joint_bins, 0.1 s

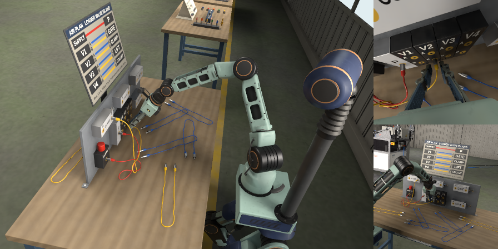R joints -117 -39 -130 99 -33 24 -2, 640 -225 95, 57 0 -82, 0 -100 0, 26. Torso joints 298. Base. Camera 290 886 955, 6 -81 -59, -98 -15 11

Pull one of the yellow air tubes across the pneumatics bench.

142 140 140 140 134 128 126 48 128 128 128 128
